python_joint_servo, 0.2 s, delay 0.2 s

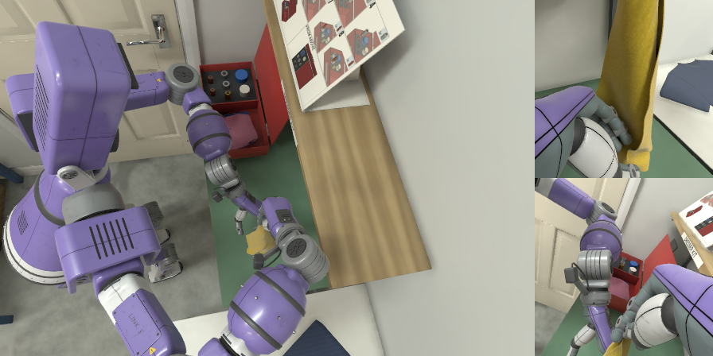R joints 4 112 31 104 150 -71 -48, 403 -250 337, -16 16 -97, 34 94 9, 0, tips 10 54 120, 20 40 121, 3 59 130, -13 47 121. L joints 102 10 -92 105 51 -44 87, 384 -235 143, -36 -51 -78, -84 54 4, 25, tips 15 -27 124, 21 -67 125, 4 -67 126, -12 -67 122. Torso joints 422. Base. Camera 259 -389 1113, 24 28 -93, 89 -43 11
right.servo_j([0.073, 1.949, 0.549, 1.819, 2.618, -1.232, -0.841])
right.gripper.move(0.000)
right.move_thumb(0.010, 0.054, 0.120)
right.move_index(0.020, 0.040, 0.121)
right.move_middle(0.003, 0.059, 0.130)
right.move_ring(-0.013, 0.047, 0.121)
left.servo_j([1.776, 0.177, -1.610, 1.826, 0.883, -0.772, 1.515])
left.gripper.move(0.025)
left.move_thumb(0.015, -0.027, 0.124)
left.move_index(0.021, -0.067, 0.125)
left.move_middle(0.004, -0.067, 0.126)
left.move_ring(-0.012, -0.067, 0.122)
torso.move(0.422)
base.move(0.000, 0.000, 0.000)

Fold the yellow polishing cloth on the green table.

right.move_thumb(0.017, 0.061, 0.118)
right.move_index(0.019, 0.037, 0.119)
right.move_middle(0.004, 0.043, 0.123)
left.servo_j([1.776, 0.176, -1.610, 1.825, 0.882, -0.773, 1.515])
